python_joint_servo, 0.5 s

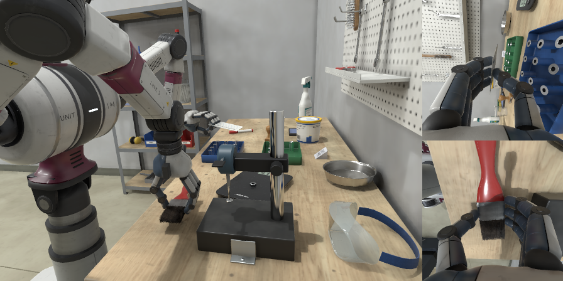R joints 125 12 53 118 -71 -48 82, 400 -19 46, -1 7 -100, 99 11 0, 45, tips 0 -34 145, 23 29 147, 0 29 147, -23 28 146. L joints 146 46 -57 130 -81 99 -4, 382 476 143, 97 -22 -5, -5 1 -100, 0, tips 0 8 144, 23 -6 146, 0 -6 146, -23 -6 146. Torso joints 223. Camera 663 -597 387, -26 93 -27, 97 25 -7
right.servo_j([2.186, 0.213, 0.923, 2.060, -1.241, -0.836, 1.435])
right.gripper.move(0.045)
right.move_thumb(0.000, -0.034, 0.145)
right.move_index(0.023, 0.029, 0.147)
right.move_middle(0.000, 0.029, 0.147)
right.move_ring(-0.023, 0.028, 0.146)
left.servo_j([2.553, 0.810, -0.991, 2.267, -1.416, 1.729, -0.073])
left.gripper.move(0.000)
left.move_thumb(0.000, 0.008, 0.144)
left.move_index(0.023, -0.006, 0.146)
left.move_middle(0.000, -0.006, 0.146)
left.move_ring(-0.023, -0.006, 0.146)
torso.move(0.223)

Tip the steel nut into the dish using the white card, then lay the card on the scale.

right.servo_j([2.229, 0.076, 1.030, 1.793, -1.067, -1.022, 1.444])
right.gripper.move(0.030)
right.move_thumb(0.000, -0.006, 0.135)
right.move_index(0.023, 0.013, 0.143)
right.move_middle(0.000, 0.013, 0.143)
right.move_ring(-0.023, 0.015, 0.143)
left.servo_j([2.531, 0.806, -0.830, 2.337, -1.347, 1.659, -0.173])
left.move_thumb(0.000, -0.012, 0.133)
left.move_index(0.023, 0.006, 0.140)
left.move_middle(0.000, 0.010, 0.138)
left.move_ring(-0.023, 0.005, 0.141)
